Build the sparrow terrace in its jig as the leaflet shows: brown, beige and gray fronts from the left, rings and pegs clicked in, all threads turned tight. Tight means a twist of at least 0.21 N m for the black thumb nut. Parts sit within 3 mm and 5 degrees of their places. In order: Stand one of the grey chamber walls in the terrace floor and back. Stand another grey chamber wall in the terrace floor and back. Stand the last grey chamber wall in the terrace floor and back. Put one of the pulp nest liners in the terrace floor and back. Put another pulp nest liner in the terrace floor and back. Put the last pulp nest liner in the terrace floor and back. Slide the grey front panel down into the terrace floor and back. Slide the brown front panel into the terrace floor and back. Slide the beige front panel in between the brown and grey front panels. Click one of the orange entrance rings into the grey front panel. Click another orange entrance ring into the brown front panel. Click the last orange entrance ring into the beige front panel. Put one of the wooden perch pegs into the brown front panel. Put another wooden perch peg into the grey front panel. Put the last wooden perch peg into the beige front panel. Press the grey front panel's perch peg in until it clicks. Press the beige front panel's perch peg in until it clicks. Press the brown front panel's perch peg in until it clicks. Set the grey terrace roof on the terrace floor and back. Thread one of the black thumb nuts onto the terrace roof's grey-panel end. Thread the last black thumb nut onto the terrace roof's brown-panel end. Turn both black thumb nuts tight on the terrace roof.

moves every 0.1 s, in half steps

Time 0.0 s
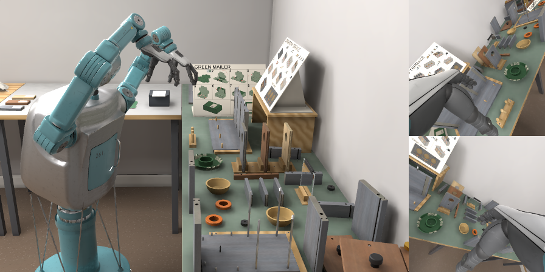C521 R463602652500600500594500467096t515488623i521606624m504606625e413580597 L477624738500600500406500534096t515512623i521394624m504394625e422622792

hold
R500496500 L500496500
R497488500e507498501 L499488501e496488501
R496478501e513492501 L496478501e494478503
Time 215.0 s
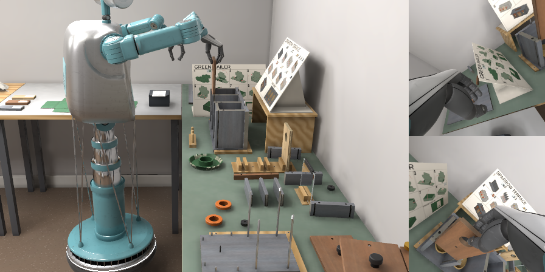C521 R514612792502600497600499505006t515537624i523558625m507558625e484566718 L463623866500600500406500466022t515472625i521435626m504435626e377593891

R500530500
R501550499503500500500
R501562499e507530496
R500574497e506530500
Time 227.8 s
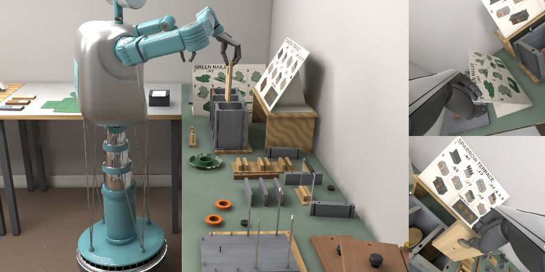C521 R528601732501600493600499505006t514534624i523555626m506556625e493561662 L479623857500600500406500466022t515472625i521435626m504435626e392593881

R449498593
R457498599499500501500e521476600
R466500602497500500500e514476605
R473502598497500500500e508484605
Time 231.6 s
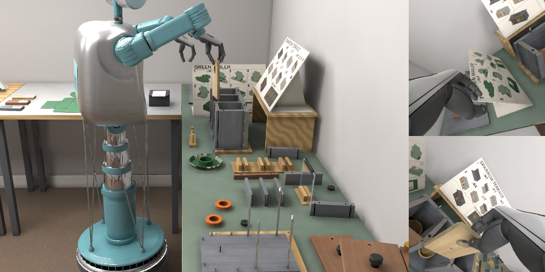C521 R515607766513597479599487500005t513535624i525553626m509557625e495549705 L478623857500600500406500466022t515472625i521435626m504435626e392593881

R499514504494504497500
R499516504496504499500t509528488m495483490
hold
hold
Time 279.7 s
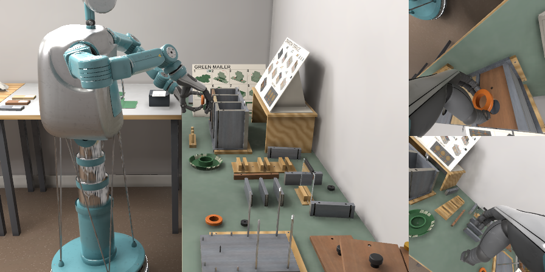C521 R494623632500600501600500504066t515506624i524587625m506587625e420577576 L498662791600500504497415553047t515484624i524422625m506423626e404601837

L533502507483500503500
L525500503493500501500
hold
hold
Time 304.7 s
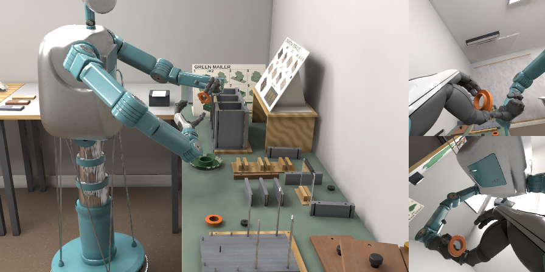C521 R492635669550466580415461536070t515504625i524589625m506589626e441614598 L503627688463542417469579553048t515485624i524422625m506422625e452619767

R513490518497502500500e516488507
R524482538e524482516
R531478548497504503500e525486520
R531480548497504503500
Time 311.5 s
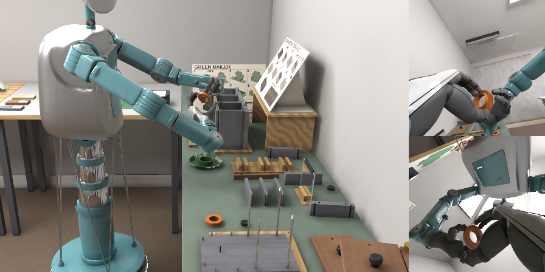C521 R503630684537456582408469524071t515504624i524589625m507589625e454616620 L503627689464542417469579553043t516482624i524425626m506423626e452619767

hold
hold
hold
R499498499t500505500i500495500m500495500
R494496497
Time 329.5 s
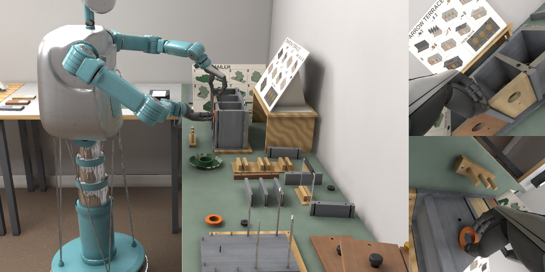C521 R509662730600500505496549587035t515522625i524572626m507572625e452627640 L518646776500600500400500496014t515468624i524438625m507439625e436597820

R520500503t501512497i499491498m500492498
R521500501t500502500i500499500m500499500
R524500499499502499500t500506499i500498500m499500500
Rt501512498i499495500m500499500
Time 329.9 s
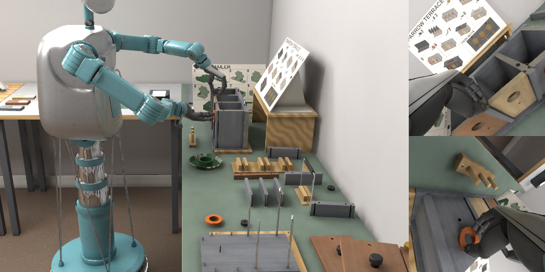C521 R510662730600501505495550587033t515521625i524570625m506568625e452626640 L518646776500600500400500496013t515467624i524438625m507439625e435598820

Rt501516497i499494499m500496499
Rt501514497i499495499m500497499 Lt502495499
Rt501511498i500496499m500500499 Lt502496499
R524500499t501507499i500498500m500503501
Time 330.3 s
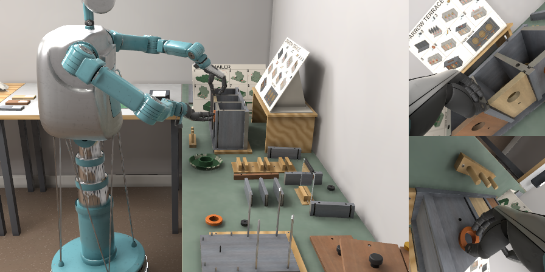C521 R510662730600501505495550587031t515522624i523569625m506566623e452626640 L518646776500600500400500496013t515467624i524438625m507439625e436598820

R527500499t501505499i500499500
R534500497t501504499m500503501
R535500496t501504500i500501501
R535500493t501506500i500501501 Lt501497500
R535498496t501510498i500499500m500500501
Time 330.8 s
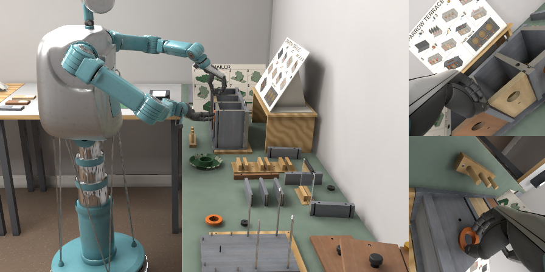C521 R510662730600501506494549587033t514520625i523568624m506568624e453626640 L517646776501600500400500496013t515466624i524438625m507439625e435598820

Rt502513498i500498500m500498500 Lt501498500
Rt502512498
Rt502513498
Lt501499500
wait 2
R520498494 Lt501499500
R504498496 Lt501500500
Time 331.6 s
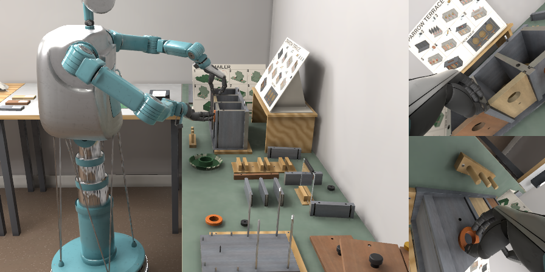C521 R510661730600501505495550587031t515522624i524569625m506566624e452626640 L518646776501600500400501496014t515468625i524438625m507439625e436598820

R494500497t501510498i500498500
R489502500t501506499i500498500m500502500
R489504503t501502499i500501500e500498500 Lt501497499
Rt500495501i500503501m500504501 Lt501496499
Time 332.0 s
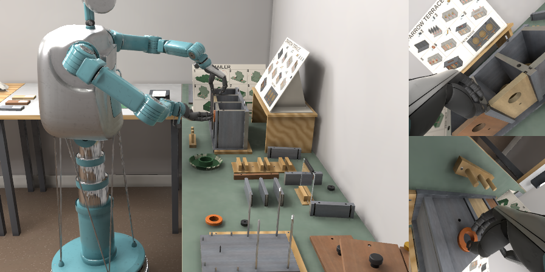C521 R508661730600500505496550587024t516529623i524567625m506567624e452627640 L518646776500600500400500496016t515469625i524438625m507439625e436597820

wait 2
Lt501496499
hold
R504504501
Lt501495499
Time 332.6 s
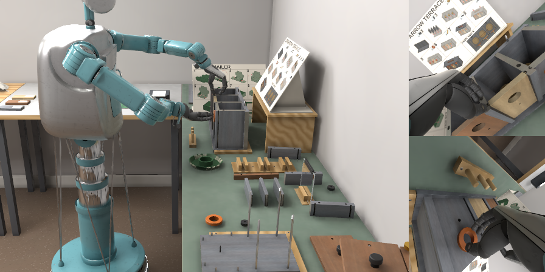C521 R508662730600500505496550587031t515524624i524570625m506570625e452626640 L518646776500600500400500496015t515469624i524438625m507439625e436597820

hold
Li500501500m500502499
Lt501491498i499504499m499504499
Lt501486496i499506498m499506497
Rt500498500i500501500m500501500 Lm500505498
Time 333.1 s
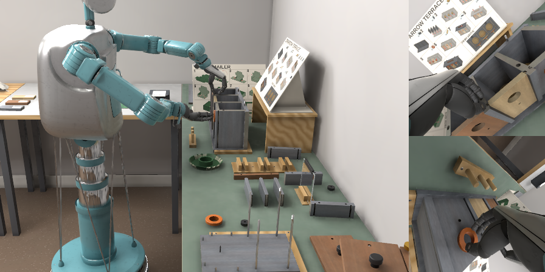C521 R508662730600500505496550587031t515524624i524570625m506570625e452627640 L518647776500600500400500496004t515462622i523443624m506443623e436597820

Lt500503501i501497501m500496501
R504500501t500499500m500501500 Lt499510503i501494502
R507500501i500501500 Lt499513504i501492503m500495502
R513502501 Lt499513504i501492503m500496502
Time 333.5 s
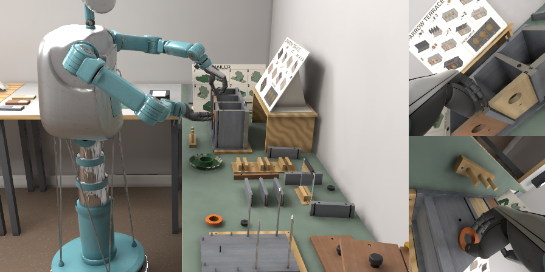C521 R509662730600500505496550587034t515522624i524571626m506571625e452626640 L519647776501600499400501496006t516462623i523442624m506440624e436598820

R516502501 Lt499513504i501492503
R518500501 Lt499513503m501498501
R523500500 Lt499513503
R525500500 L497520503501500504500t499514502i501494501
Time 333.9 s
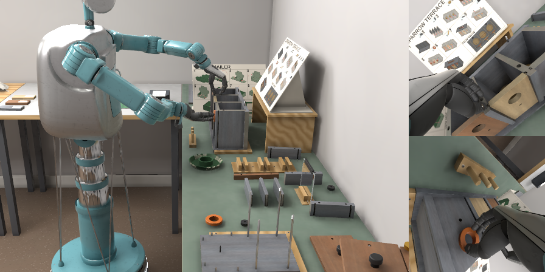C521 R510662730600501505495550587034t515521624i524570625m506571625e452626641 L518646776502600499400501496013t515466625i524438626m507438626e435598820

Lm500501500
hold
Ri501503501m500501501 Lt499512502i501496501
R504504501500500500500 L504504501500500500500
Rt500502501i501504501m500502501
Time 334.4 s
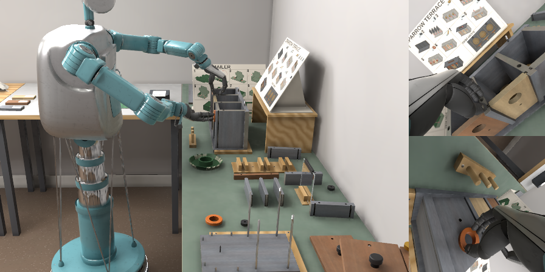C521 R510662730600500504496550587034t515521624i524570625m506571625e452627641 L519646776501600499400501496017t515470625i524436626m507439626e436597820

Lt499509501i500499500
Ri500500499 Lt499504500i500503499
Lt499502500i499504499
Rt500504500i499496500m500497500 Lt500499500
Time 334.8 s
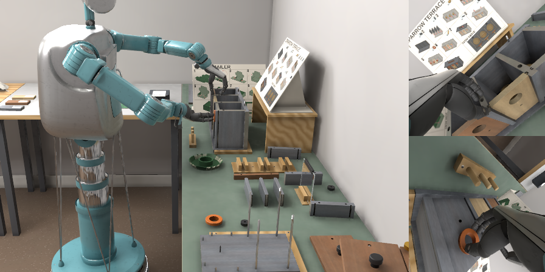C521 R510663731600501504496550587035t515522625i524572625m506572626e452627641 L519646776501600499400501496024t514477626i524437626m507439626e436598820

R503500500t501512497i499495499m500495498 L497502500500500503500t500496500
R500498500t502523494i499490498m500490497 L493500501501500504500t500494500i500502500
R499496496t503528491i499488497m500488496 Lt500494499
R496494493t499493501i500502501m500502501 Lt501494499
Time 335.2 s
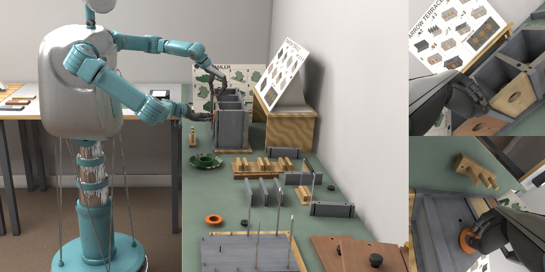C521 R510662730600501505496550587006t517542620i523562623m506562623e452627641 L518646777499600500400499496019t514473626i524439626m507439626e436597821

R497496494 Lt501494498
Rt498481505i501507502 Lt501497499i500499500
hold
hold
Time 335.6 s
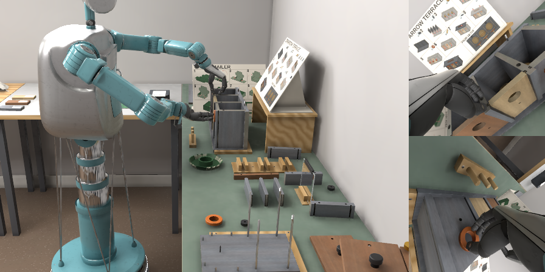C521 R509662730600501505496550587027t515526624i524568625m506568625e452626640 L518646777499600500400499496014t515468624i524439626m507439626e435597821

hold
R497500500
R493500499499500499500 L500500500
hold
hold
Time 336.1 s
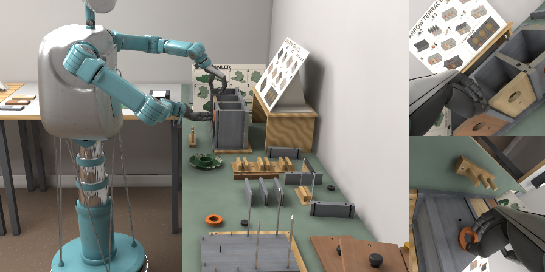C521 R508661729600500505496550586028t515525624i524568625m506568625e452627639 L518646777499600500400499496014t515468624i524439626m507439626e435597821

R500502500
hold
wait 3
R497498500
hold
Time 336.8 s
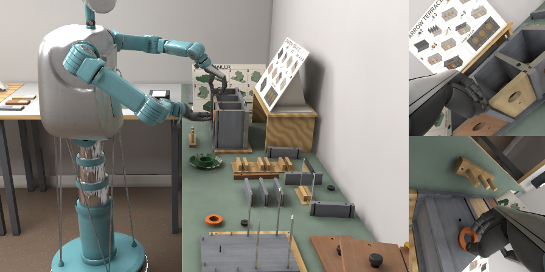C521 R508661729600500505496550586028t515525624i524568625m506568625e452627639 L518646777499600500400499496014t515468624i524439626m507439626e435597821

hold
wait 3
R504500499 L500504500
R508500500 L500508500
R513500501 L499512499
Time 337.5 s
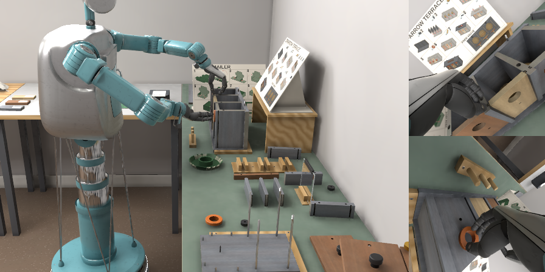C521 R509661729600500505496550586028t515525624i524568625m506568625e452626639 L518646777500600500400500496014t515468624i524439625m507439626e435597821

R516500501 L499516499500500500500
R517500500
R520500500 L499516501
R520500500
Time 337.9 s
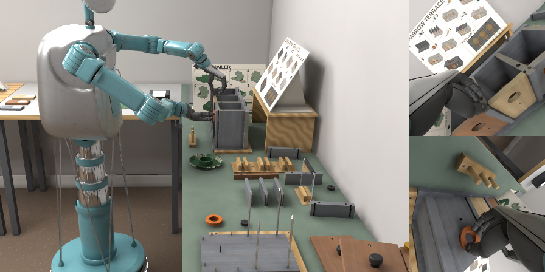C521 R510662730600500505495550586029t515524624i524567625m506568625e452626640 L518646776501600500400501496013t515467624i524438626m507439626e435598821

Rt501502500i500502501 Lt499501501m499500500
Ri500503501m500501501
Rt501504500i500504501
hold
R524498496i500505501 Lt500503501m501500500
R533498496t501505499
R537498494m501502501 Li500501499
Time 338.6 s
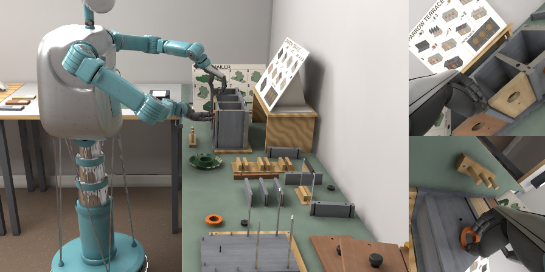C521 R510662730600501506494550586029t514523625i523566624m506567625e453626640 L518646776501600500400501496012t515466624i524438626m507439626e435598821

R538498493t502506499i500506502 Lt500504500
Rm501502502
R538496496t502507499i501507502 Lt499506501
L504516501i500499501
R540498494i501508502m500503502 Lt499506502
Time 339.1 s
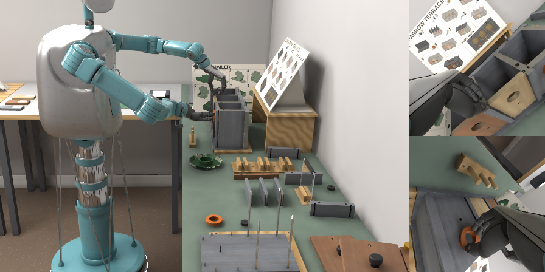C521 R510662730600501507494550586029t515523625i524566625m507567625e453626640 L517646776501600500400501496012t515466624i524439625m507439625e435598820

Rt502508498 Lm499499500
Ri500509502 Lt500507501
Rt503509498
Rt503510499i501510503m500504503 Lt500508501
Lm501500500
R537498494i501511503
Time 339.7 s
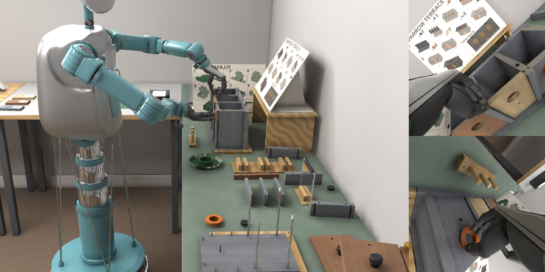C521 R510662730600502507493550586029t514523625i523566625m506567625e453626640 L517646776501600500400501496015t515469624i524439625m506438625e435598820

R521498496t503511498
R506500497i501512502m500504502 Lt500504502
R496500499t503509498 L503508503i501499500
R490500501t500499500i501507500m500502500 L500502503
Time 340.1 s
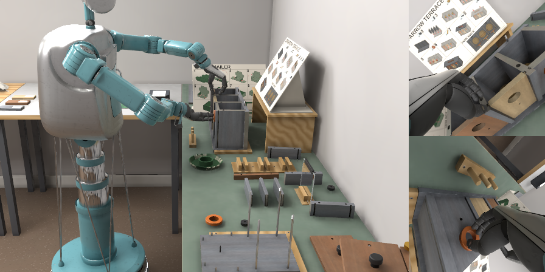C521 R509661729600501505495550586025t517533623i524576627m506570627e452626639 L518646776500600500400500496018t515471625i524439626m507438625e435597821

R490500501t498494501i500498499 L500500503t500501501
Rt498493501i500492498m500498498 Lt501500500
Ri499492499m500497499 Lt500499500i499500500
L500502500t500497499
